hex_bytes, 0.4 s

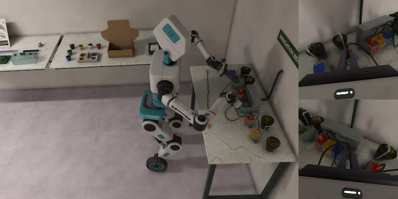R 636 1344 1264, 74 61 30, 37 0 -93, 12. L 634 1345 1544, 79 53 -32, -37 0 -93, 12. Base. Camera 1426, -4 71 71, 100 6 0

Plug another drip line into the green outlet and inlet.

8447FF7C97FE82E7F8FFF8458007E080A82B814FFF800800800
